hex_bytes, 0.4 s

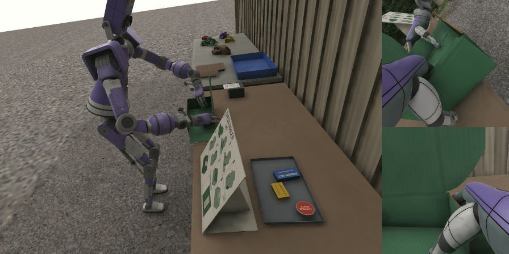R 17 721 1204, 32 67 67, 94 -31 -14, 96, tips 19 -10 123, 22 96 127, 4 106 125, -13 107 122. L -10 723 1426, 32 94 -8, 6 7 100, 42, tips 15 -19 123, 20 -77 125, 4 -76 125, -13 -76 121. Base. Camera 1532, -7 53 84, 99 13 0

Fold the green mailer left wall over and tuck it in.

76F8796B280080080007A8008008007EE83B7F18008008008008008008957F37CA76BB377DF6A17FE83380580D7AB80C7FF7B18088007B5800800800800
